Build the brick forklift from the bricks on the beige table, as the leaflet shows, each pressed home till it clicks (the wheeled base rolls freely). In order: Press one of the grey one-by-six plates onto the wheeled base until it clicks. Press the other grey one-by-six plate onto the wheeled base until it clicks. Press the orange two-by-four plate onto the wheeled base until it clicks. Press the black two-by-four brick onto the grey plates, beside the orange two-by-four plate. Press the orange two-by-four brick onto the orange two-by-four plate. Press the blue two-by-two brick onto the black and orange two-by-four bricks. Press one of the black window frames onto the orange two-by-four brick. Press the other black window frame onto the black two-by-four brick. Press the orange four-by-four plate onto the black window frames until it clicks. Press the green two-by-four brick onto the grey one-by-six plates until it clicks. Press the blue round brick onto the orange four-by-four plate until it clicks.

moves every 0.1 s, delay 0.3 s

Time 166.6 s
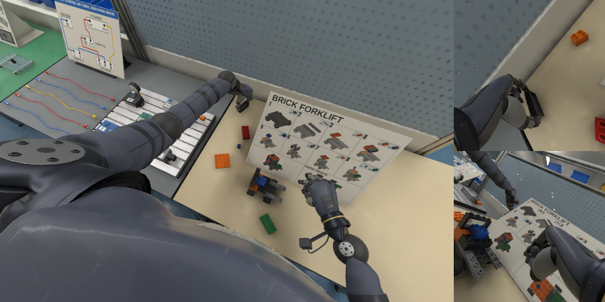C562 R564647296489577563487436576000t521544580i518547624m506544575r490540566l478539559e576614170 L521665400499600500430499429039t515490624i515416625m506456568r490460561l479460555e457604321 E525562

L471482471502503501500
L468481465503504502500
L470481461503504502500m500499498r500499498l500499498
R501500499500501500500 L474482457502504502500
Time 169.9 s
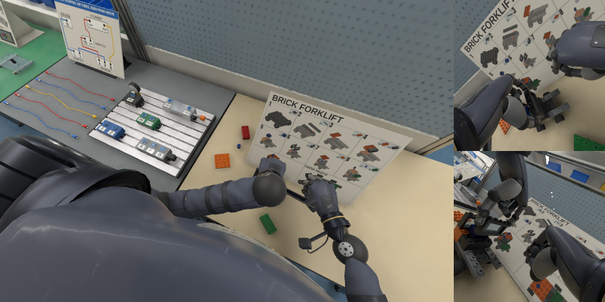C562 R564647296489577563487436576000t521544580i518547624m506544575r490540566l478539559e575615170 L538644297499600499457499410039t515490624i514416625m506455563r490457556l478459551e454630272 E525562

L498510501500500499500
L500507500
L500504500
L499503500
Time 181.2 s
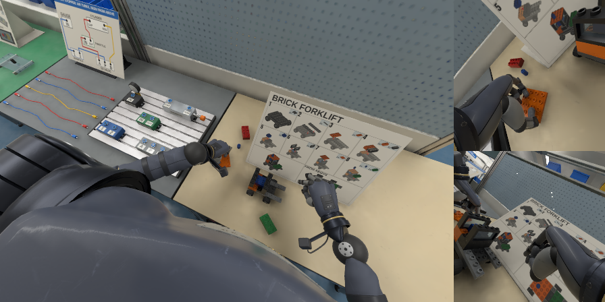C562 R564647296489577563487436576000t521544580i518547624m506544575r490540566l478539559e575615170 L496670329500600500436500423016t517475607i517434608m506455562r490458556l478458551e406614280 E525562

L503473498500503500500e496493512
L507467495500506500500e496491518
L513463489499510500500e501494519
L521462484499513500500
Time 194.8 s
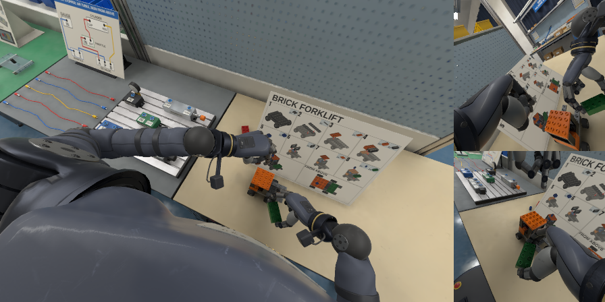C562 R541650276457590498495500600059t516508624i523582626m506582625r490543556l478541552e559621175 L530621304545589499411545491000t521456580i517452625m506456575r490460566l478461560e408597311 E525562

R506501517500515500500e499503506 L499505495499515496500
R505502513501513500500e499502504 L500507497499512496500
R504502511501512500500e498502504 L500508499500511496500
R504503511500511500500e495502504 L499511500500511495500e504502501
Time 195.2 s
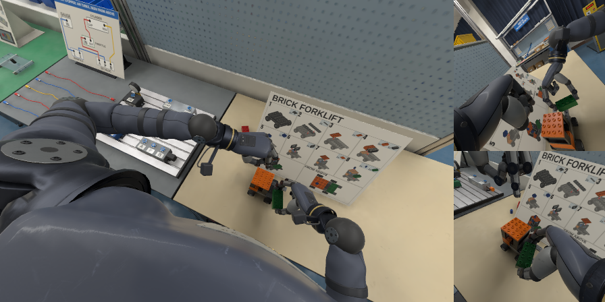C562 R544649285458590509521500598059t516508624i523582626m506582625r490543556l478541552e555623179 L530622301546588486413548514000t521456580i517452625m506456575r490460566l478461560e409584321 E525562

R503505510500511500500e492502504 L500514501500511494500
R502507509500511500500e490502503 L500517500499512494500
R502508507500508500500e495501502 L501521502500512493500
R502510505500504500500e502500501 L502526504500511493500
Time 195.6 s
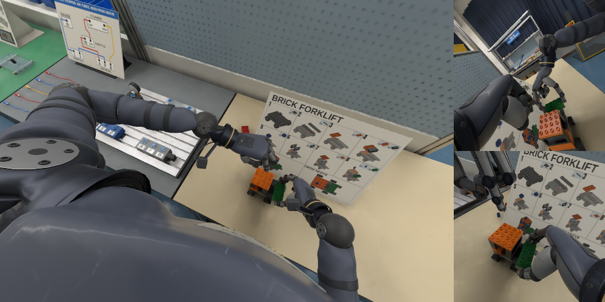C562 R546651290460590517538500592059t516508624i523582626m506582625r490543556l478541552e553624181 L530627300549584478420554528000t521456580i517452625m506456575r490460566l478461560e410584322 E525562

R501507503500502500500e504500500 L502524503500508495500
Re502500500 L502518502500504497500
L501509502
R500500499 L500503500
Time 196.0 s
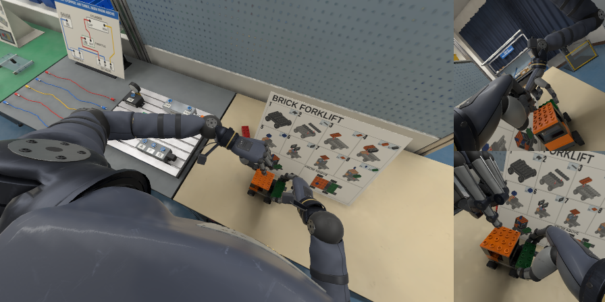C562 R547654293461590520546500589059t516508624i523582626m506582625r490543556l478541552e552624182 L531638301553579469432561539000t521456580i517452625m506456575r490460566l478461560e414597316 E525562

hold
hold
hold
hold
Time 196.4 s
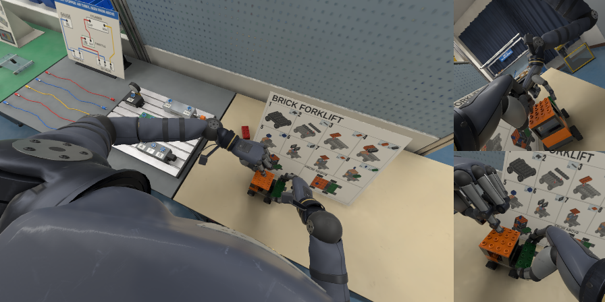C562 R547654293461590520546500589059t516508624i523582626m506582625r490543556l478541552e553624182 L531639302553579469432562540000t521456580i517452625m506456575r490460566l478461560e415598315 E525562

R501503501500499499500e506501501 L502505499500501500500
R501506502500498497500e512502502 L503510497
R501506502e513501502 L503510497
R501505501e511499500 L501508499
R500504500 L500505500
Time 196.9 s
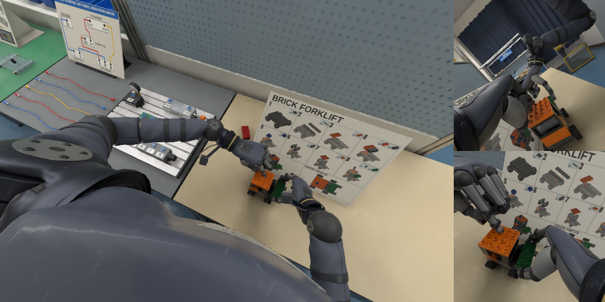C562 R547656293463591519544499590059t516508624i523582626m506582625r490543556l478541552e555624182 L532641301553579468432562540000t521456580i517452625m506456575r490460566l478461560e417599315 E525562

R498503500
R499502500
R500502500 L499500500
hold
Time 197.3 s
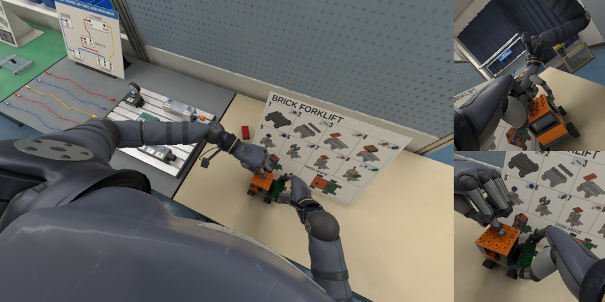C562 R547658294463591519544499590059t516508624i523582626m506582625r490543556l478541552e558624182 L532644301553579468432562540000t521456580i517452625m506456575r490460566l478461560e417601314 E525562

R500501500
hold
Rt499512500l500501499
hold
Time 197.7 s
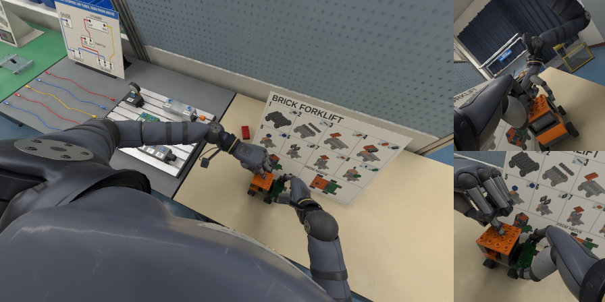C562 R547658294463591519544499590059t516508624i523582626m506582625r490543556l478541552e558624182 L532644301553579469432562540000t521456580i517452625m506456575r490460566l478461560e417601314 E525562

hold
Rt500521498i500490499m500490498l501499501 L500502500
Rt501532495i499485498m500485497 L500505500
R500503500t501533494i499484498m499484496 L500506500
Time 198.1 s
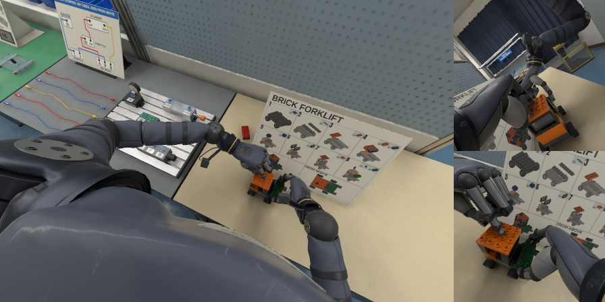C562 R547658294463591519544499590059t515508625i523582626m506582625r490543556l478542551e558624182 L532644301553579469432562540000t521456580i517452625m506456575r490460566l478461560e417601314 E525562

R500505500t502534494i499483498m499483496l500501500 L500507500
R500507501 Li500502499
R499508501 L501506500i501504499
R499509501 Li501504499
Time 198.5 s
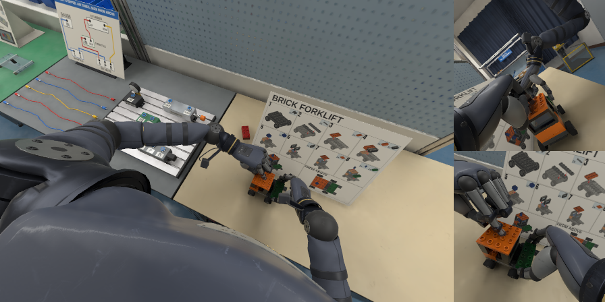C562 R548659294463591520544498590057t515509624i524581625m506581625r490543556l478542551e558624182 L532645301553578468433562540000t521456580i517449626m506456575r490460566l478461560e418601314 E525562

R499510500
Li501505498
Li501506498
hold
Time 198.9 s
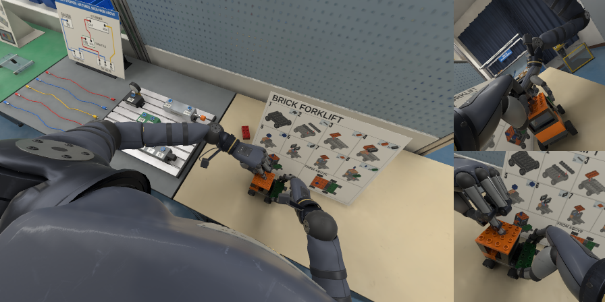C562 R548659294463591520544498590057t516508624i524581625m506581625r489543556l478542551e558624183 L532645302554578468433562540000t521456580i517449625m506456575r490460566l478461560e418602314 E525562

Li501505498
Li501507498
Li501506498
hold
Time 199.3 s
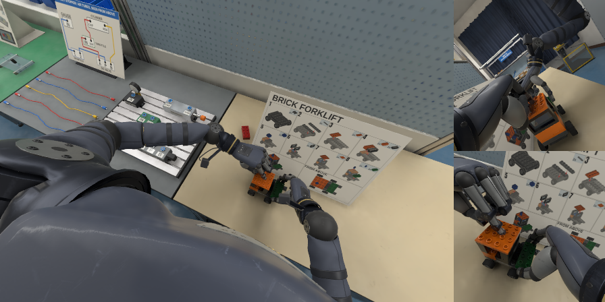C562 R548659294463591520544498590057t516508624i524581625m506581625r489543556l478542551e559624183 L532645302554578468433562540000t521456580i517450625m506456575r490460566l478461560e418602314 E525562

Li501507497
R500508500t501526497i499488499m500488498 Li501508497
R500506500t500509500i500496500m500496500 L502507500
R499503500t500499500i500501500m500501500
R499501501t500498500i500502500m499502500 L501507500i501508497
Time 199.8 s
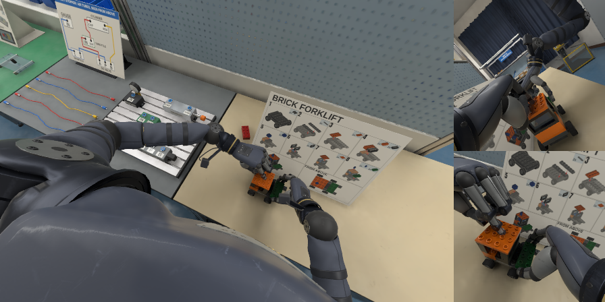C562 R548659294463591520544498590057t516508625i524581626m506581625r489543556l478542551e559624183 L532645302554578468433562540000t521456580i517450625m506456575r490460566l478461560e418602314 E525562

R499500501t500497500i500503500m500503500 L500506501
Rt500496500i500504500m500503500 L500502501
R500499500t500494500i500508500m500508500r500499502l501498503 L500499500
Rt499497500r500498506l500499503 L501499500i501509497
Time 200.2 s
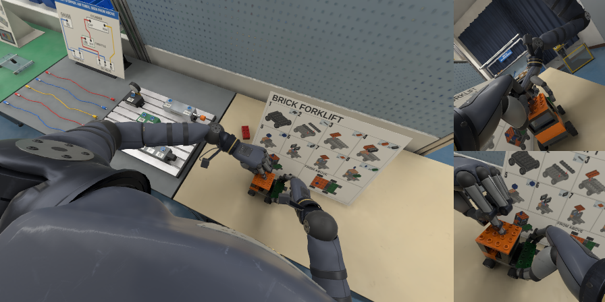C562 R547659294463591519544499590063t516506625i524584626m506584625r489543556l478542551e558624182 L532645301553578468433562540000t521456580i517450625m506456575r490460566l478461560e417602314 E525562

Ri499504500r500499505l500499504 Li501507497
R500500500r500500502l500499503 Li500503499
Rr500500502l500500503
R500499500 L500499500i500501500
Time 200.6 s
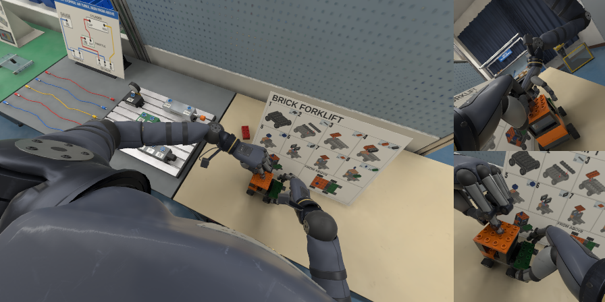C562 R547659294463591519544499590075t515501625i524592626m506591625r490541561l478541555e557624182 L532644301553579468432562540000t521456580i518457623m506456575r490460566l478461560e417601314 E525562

R501494500r500500502l501500502 L500495500i500503499
R501488500r500500502 L500489500i500501500
R501483499 L500483500i500498501
R502480499r500500501l500499501 L500481500i500497501
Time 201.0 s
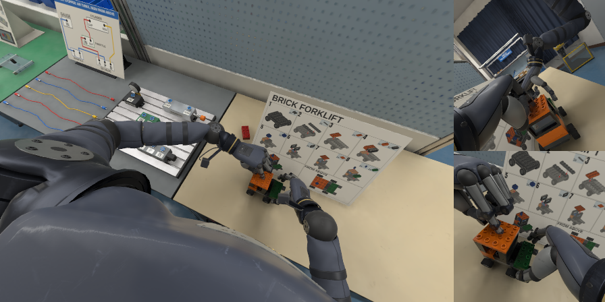C562 R547658294463591519544499590076t515501625i524592626m506592625r490541563l478540558e558624182 L532643301553579468432562540000t521456580i518457623m506456575r490460566l478461560e417600314 E525562

R502481499r500499501 L500482500i499496501
R501485500 L500486500e497491507
R500492500r500499501l501500500 L500492500i499498501
R500498500
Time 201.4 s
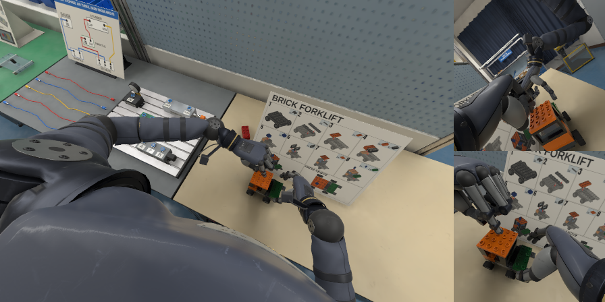C562 R548651293463591520544499590076t515501625i524592626m506592625r490541565l478539559e558625183 L532636301553579469432561540000t521456580i518455624m506456575r490460566l478461560e415597317 E525562

hold
Li500499500
Li500499500
Lt500500508i499490503m500500504
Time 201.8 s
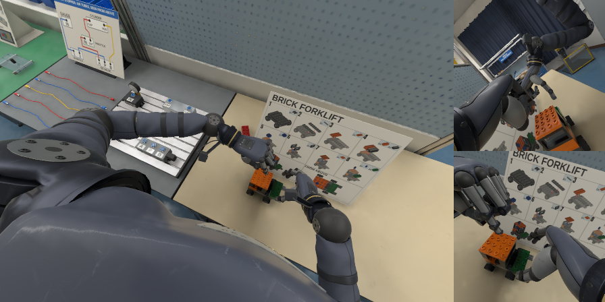C562 R548647293463591519544499590076t515501625i524592626m506592625r490540566l479539559e558625184 L532633301553579469432561540000t521456580i517453624m506456575r490460566l478461560e415595318 E525562

Lt498508529i500473505m499497520
Lt496533542i502457502m498477541
Lt495550532i504456497m500446543l501500500
Lt497543513i505469496m501449527
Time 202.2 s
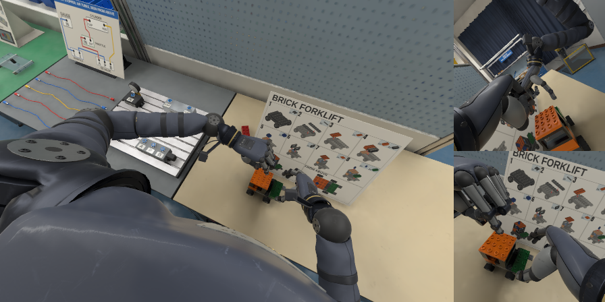C562 R548647293463591519544499590076t515501625i524592626m506592625r490540566l479539559e558625184 L532633301553579469432562540000t521456586i517446626m506457578r490460566l478461560e415595318 E525562

Li505484497m502467507
Lt499510498i503493498m501484500
Lt499506498
hold
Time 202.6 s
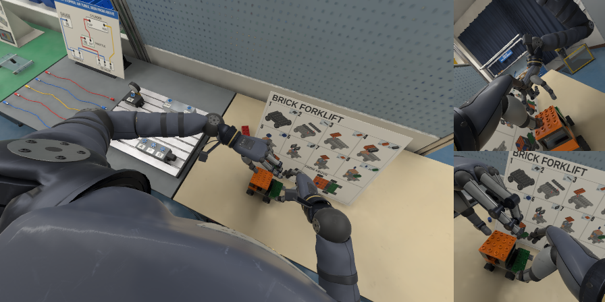C562 R548647293463591519544499590076t515501625i524592626m506592625r490540566l479539559e558625184 L532633301553579469432562540088t516505625i521398626m506405626r490460566l478461560e415595318 E525562

hold
hold
hold
hold
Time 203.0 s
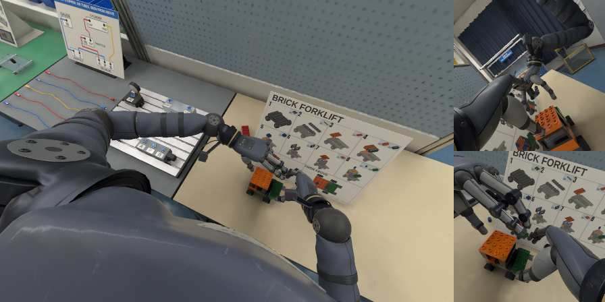C562 R548648293463591519544499590076t515501625i524592626m506592625r490540566l479539559e558625184 L532633301553579468432562540096t515512623i523394624m506394626r490460566l478461560e415595318 E525562

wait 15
R503496500502499497500 L496497504503498506500t500490502i500504501m500504500
R507492501504499494500 L491494508507496511500t500482502i500512501m500512500
R509492501506500490500 L489493510508495514500t500484502i500513501
R508493501509500487500 L488494511507493515500t500488500i501511500m500511500
R508495501510499486500 L486495512507491515500t500489500i501511500m500511500
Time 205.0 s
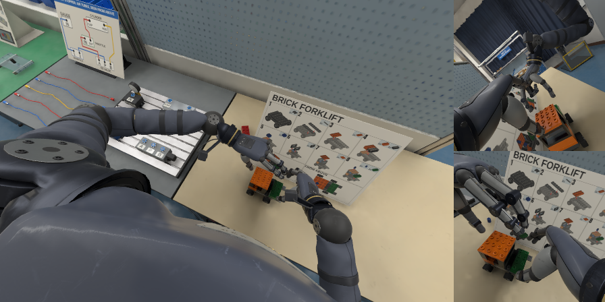C562 R550645294469592523543492590076t515501625i524592626m506592625r490540566l479539559e559624183 L529632303545586476424551541081t515499625i523404626m506402626r490460566l478461560e414590321 E525562

R509497501511498485500 L485496513506490514500t500488500i500511500m500512500
R509499501511498485500 L483497516504487512500t500488500i500511500m500512500
R509501500511497486500 L482499518503484509500t500491500i500512500m500512500
R509503500512497487500 L481502519502483507500t500502500i500501500m500502500
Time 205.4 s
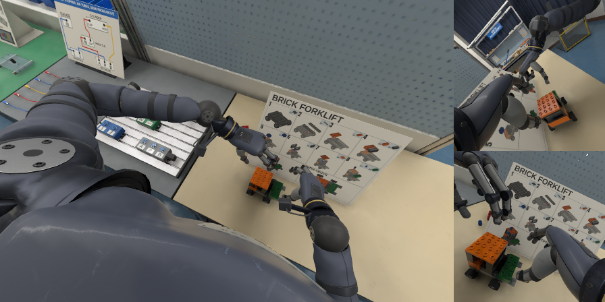C562 R554644295486593535538472588076t515501625i524592626m506592625r490540566l479539559e558622177 L523631309529595488412531535056t515487625i524416626m506415626r490460566l478461560e411576327 E525562

R509504501512497487500 L482503518500482505500t501493498i499505499m500505498r500500499l500500499
R509505501512496488500 L484505517500482503500t500498500i500505500m500505500r500501500
R509506500512495489500 L485506517500482502500t500496500m500505500l501500500
R510506500510496491500 L486506516499481502500t500499500i500501500m500501500
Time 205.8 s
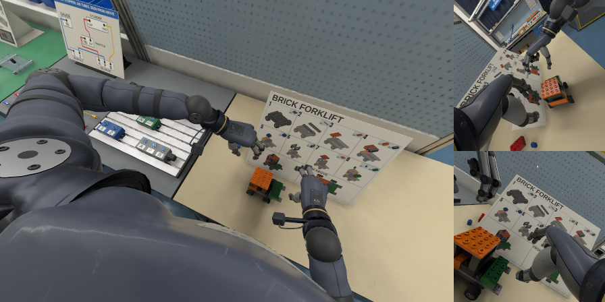C562 R559644296503586550526451583076t515501625i524592626m506592625r490540566l479539559e556619171 L515631317520598497403520512041t515480624i524424625m506424625r490459566l478461560e404572324 E525562

R509505501506498494500 L487506515499481502500t501487497i499506498m500506498r500499498l500500499
R505503501503499498500 L488507514499481502500t499500500i500501500m500501500r500499500l500499500
L490508514499481502500t500503501i500499501l500500501
R500500501500500500500 L492508513499481502500l500500501
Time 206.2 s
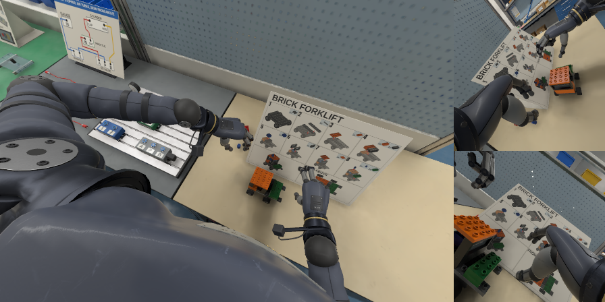C562 R563646296511577562514437576076t515501625i524592626m506592625r490540566l479539559e553617168 L508634325517599502403517484028t515473624i523431625m506430625r490460566l479461559e398573319 E525562

L494508511499481502500i500499500
R500500500 L496509510499481502500t500501500
L499510509499482502500
L503512509499482502500
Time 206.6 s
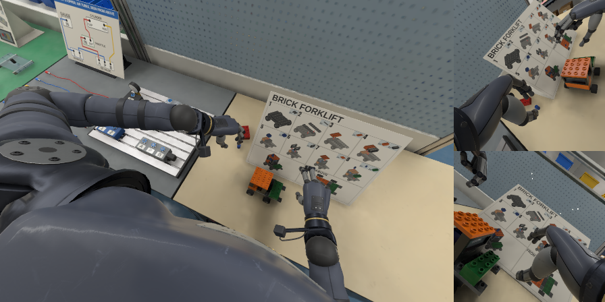C562 R564647297511577563513436576076t515501625i524592626m506592625r490540566l479539559e554617168 L504638331513599504413514453031t515476625i523430626m506430625r490459566l479461560e397578315 E525562

L505514509499481503500e517521502
L507517511500481503500
L510518513500482503500
L511520513499482503500
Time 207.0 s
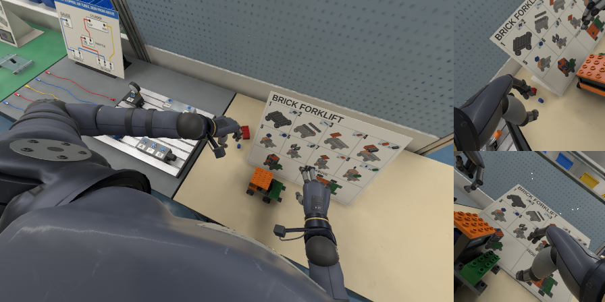C562 R564647297511577563513436576076t515501625i524592626m506592625r490540566l479539559e553617168 L505644335508600506429510430032t515477624i523430625m506430625r490459566l479461560e402586315 E525562

L512522514498482503500
L513523514497483502500
L514522513497484502500
L512518510497488502500
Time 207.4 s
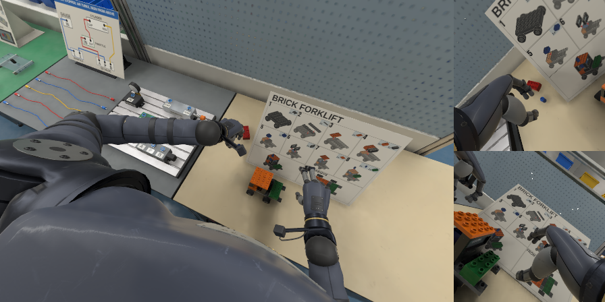C562 R564647296511577563513436576076t515501625i524592626m506592625r490540566l479539559e553617168 L510653342503600504451505413032t515477624i523430625m506430625r490459566l479461560e413598315 E525562

L510512506497493501500
L505506503499497501500
L501502501500499500500
hold
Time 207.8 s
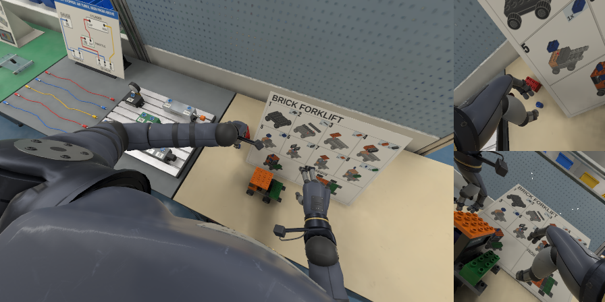C562 R564647296511577563514436576076t515501625i524592626m506592625r490540566l479539559e553617168 L514660345500600500465500406032t515477624i523430625m506430625r490459566l479461560e424605314 E525562

hold
hold
R501500500 L499508500
L498515500t500495500i500505500m500504500e500501498
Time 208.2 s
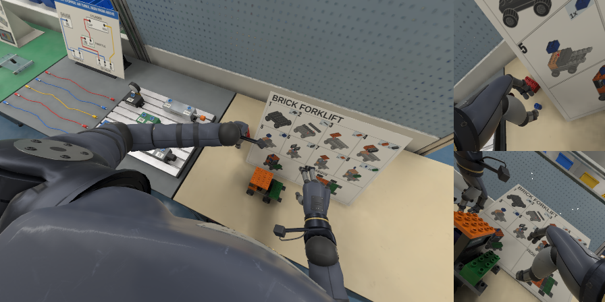C562 R564647297511577563513436576076t515501625i524592626m506592625r490540566l479539559e553617168 L515660345500600500465500406032t515477624i523430625m506430625r490459566l479461560e425605314 E525562

L498516499m500505500e500502498
L499513500t500495500i500506500m500505500e501503498
L499508500t500495500i500506500m500505500
Lt500496500i500506500m500505500
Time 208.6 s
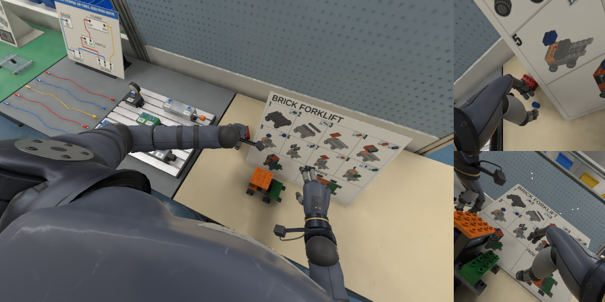C562 R564647296511577563513436576076t515501625i524592626m506592625r490540566l479539559e554617168 L514665345500600500465500406025t515473624i523434626m506433625r490459566l479461560e425606314 E525562

Lt500496500i500506500m500505500
Lt500496500i500506500m500505500
Lt500495500i500506500m500505500
Lt500500499i500501499m500505500
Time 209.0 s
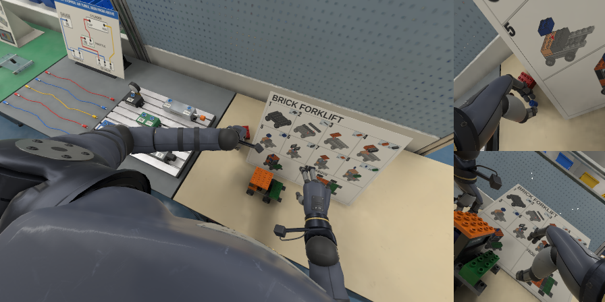C562 R564647297511577563513436576076t515501625i524592626m506592625r490540566l479539559e554617168 L514667345500600500465500406012t515468625i524441626m506440625r490459566l479461560e425606313 E525562

Lt500498499i500502499m500501500
Lt500492498i499505498m500501499r500500499l500500499
Lt501488497i499507498m500502498r500500497l501500497
Lm500503498
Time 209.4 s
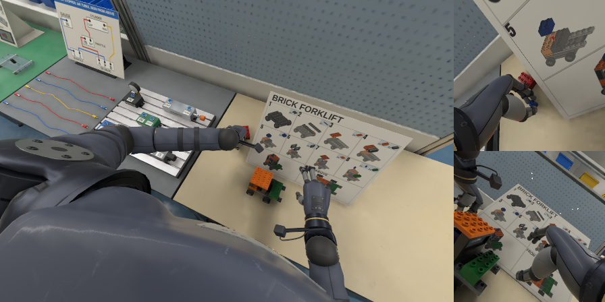C562 R564647297511577563513436576076t515501625i524592626m506592625r490540566l479539559e554617168 L514667345500600500465500406010t515468625i524443626m506443626r490459566l479461560e425606313 E525562

L500498500m500504498r500500497l501499497
L500491500r500500497
L500481500l500500498
L500471499r500500497l500500498
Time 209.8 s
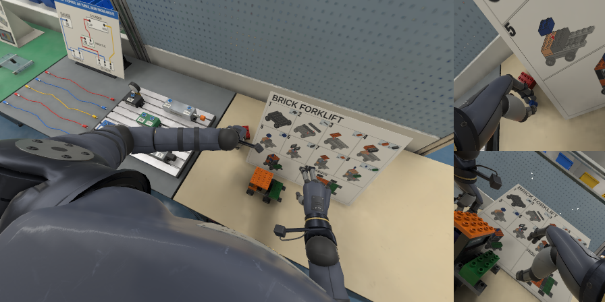C562 R564647297511577563513436576076t515501625i524592626m506592625r490540566l479539559e554617168 L514667345500600500465500406008t515466624i525444626m506443625r490460563l479460557e425606313 E525562

L500463496
L496460486r500500497l500499498e495490507
L493461476t502490497i498507498r499499498l500499498e493491505
L492468468500501501500t502489497m499505498r499499498l500499498e494495501
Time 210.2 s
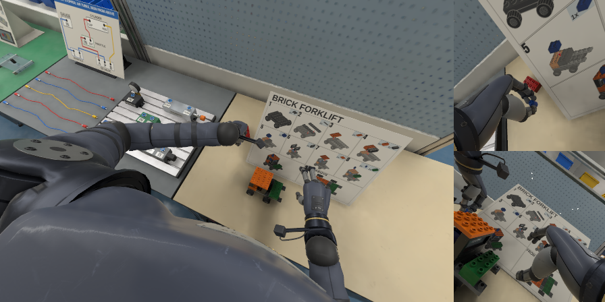C562 R564647296511577563513436576076t515501625i524592626m506592625r490540566l479539559e554617168 L513653344500600500465500406008t515466624i525444626m506443625r491460559l479460554e423603315 E525562

L492475463500503501500t502487496i498508497e494498499
L493481461499509500500r500499499l500499499
L495485461499514500500
L499487460500517500500r500499499
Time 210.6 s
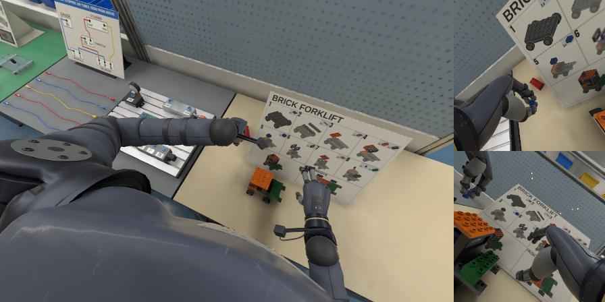C562 R564647297511577563513436576076t515501625i524592626m506592625r490540566l479539559e554617168 L510640332500600501463501407007t515466624i524444626m506443625r490459557l478459552e420601316 E525562

L504489460500518500500
L512492463499518500500
R500500500 L520496467499518500500
L526499474499518499500e522506506
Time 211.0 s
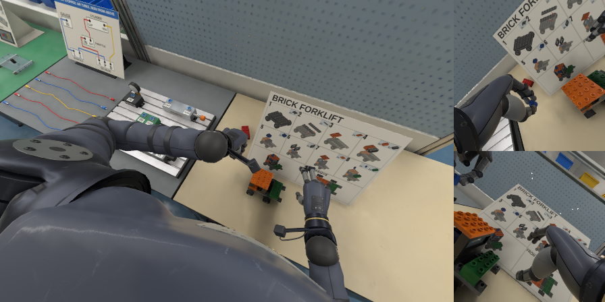C562 R564647297511577563513436576076t515501625i524592626m506592625r490540566l479539559e554617168 L510634314501600501442501419007t515466624i524444626m506443625r490458556l478458551e418600315 E525562

L529502481499517499500e524504508
L528506487499516500500
L525508492500515499500
L517510496500511499500
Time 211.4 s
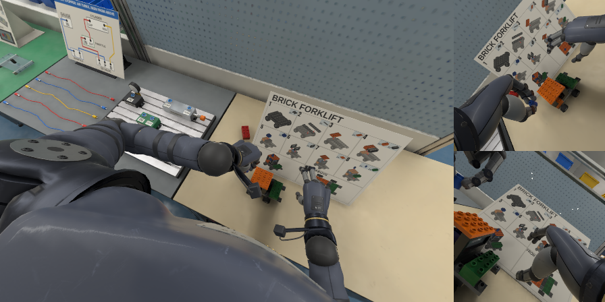C562 R564647297511577563514436576076t515501625i524592626m506592625r490540566l479539559e553617168 L522634301501600499420500440007t515466624i524444626m506443625r490458556l478458551e427603317 E525562

L509510498499505500500
L504506499
hold
L500500500500500499500
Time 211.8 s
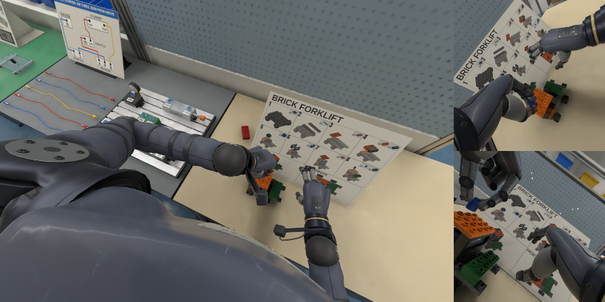C562 R564647297511577563514436576076t515501625i524592626m506592625r490540566l479539559e553617168 L528638300501600499413500451007t515466624i524444626m506443625r490458556l478458551e432604318 E525562

hold
Lt503488497m500505498r500499499
hold
hold
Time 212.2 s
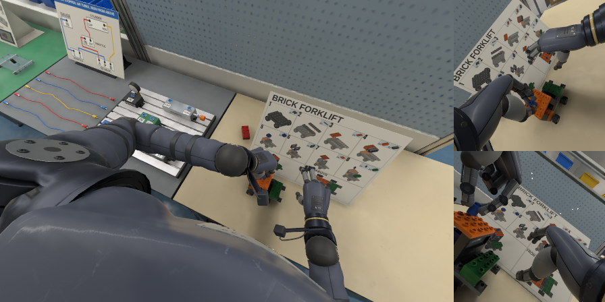C562 R564647297511577563513436576076t515501625i524592626m506592625r490540566l479539559e553617168 L528638300502600499413501451007t515466624i524444626m506443625r490458556l478458551e432604318 E525562

hold
L499504501
L499507502
L499506501
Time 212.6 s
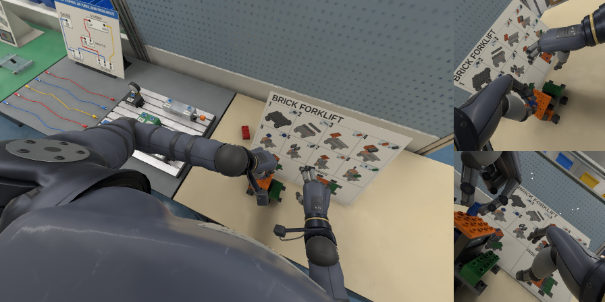C562 R564647297511577563513436576076t515501625i524592626m506592625r490540566l479539559e553617168 L528638300502600499413501451007t515466625i525444626m506443625r490457556l478458551e432604318 E525562

L499504500
L500503500
L500502500
L500501500
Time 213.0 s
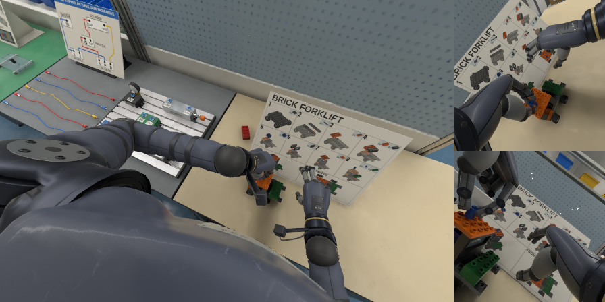C562 R564647297511577563513436576076t515501625i524592626m506592625r490540566l479539559e554617168 L528641300502600499413501451007t515466625i525444626m506443625r490457556l478458551e431605317 E525562

hold
hold
hold
hold
